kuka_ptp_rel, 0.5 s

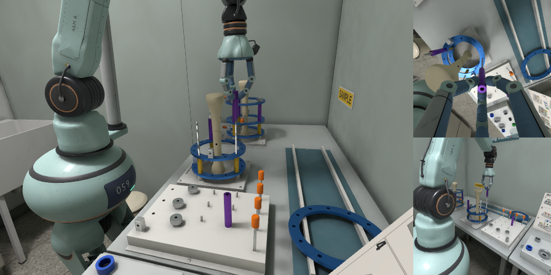R joints -12 12 99 -1 65 73, 449 97 252, -1 0 -100, 50 -87 0, 12, tips 0 -14 147, 12 7 147, -12 7 147. Torso joints 313. Base. Camera 560 -535 349, -29 90 -33, 96 29 -6

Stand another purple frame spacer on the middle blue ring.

PTP_REL {A1 0.03, A2 0.60, A3 0.91, A4 -0.01, A5 -1.51, A6 0.00}
GRIP(0.0)
SET_index({index_x -1.0, index_y -0.1, index_z 0.7})
